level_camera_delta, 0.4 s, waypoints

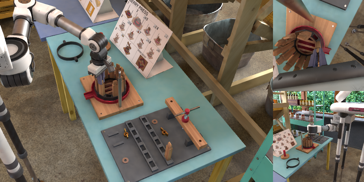R -138 1007 1010, 0 100 0, -57 0 -82, 6. Base. Camera 1135, 2 73 69, 100 -3 0

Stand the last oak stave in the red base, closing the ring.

R500491500500500500510
